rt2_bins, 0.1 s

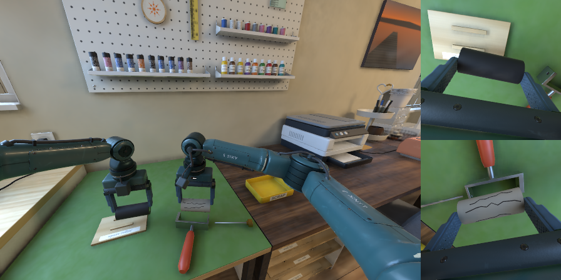R 494 -95 864, 0 1 -100, 36 93 1, 100. L 539 111 860, 0 1 -100, -8 -100 -1, 100. Base. Camera 118 -27 1234, 89 -28 -36, -30 -95 0

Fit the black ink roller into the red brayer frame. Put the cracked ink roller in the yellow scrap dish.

0 131 109 127 128 128 134 47 119 108 128 128 127 118 47 128 128 128
